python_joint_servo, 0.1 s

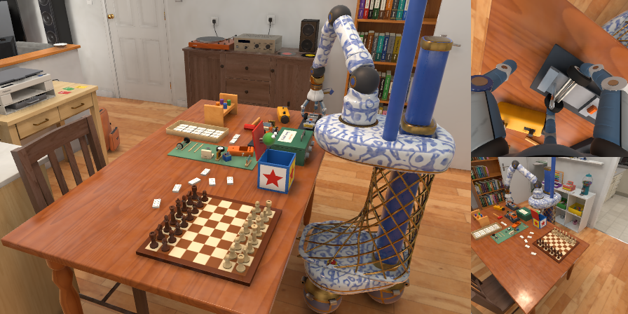R joints 56 45 -2 109 -12 18 -137, 296 -413 55, 1 -17 -99, -1 99 -17, 108, tips 0 -65 146, 50 33 147, -51 33 147. Torso joints 556. Base. Camera 59 1514 760, 30 -84 -46, -94 -34 0
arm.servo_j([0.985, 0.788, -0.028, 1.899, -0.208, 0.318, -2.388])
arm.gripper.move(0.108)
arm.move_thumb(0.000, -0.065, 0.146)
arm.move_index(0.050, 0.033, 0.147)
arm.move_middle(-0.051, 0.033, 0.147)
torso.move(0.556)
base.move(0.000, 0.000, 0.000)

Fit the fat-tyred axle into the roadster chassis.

arm.servo_j([0.980, 0.791, -0.032, 1.903, -0.208, 0.309, -2.383])
arm.gripper.move(0.093)
arm.move_index(0.047, 0.035, 0.147)
arm.move_middle(-0.046, 0.033, 0.148)
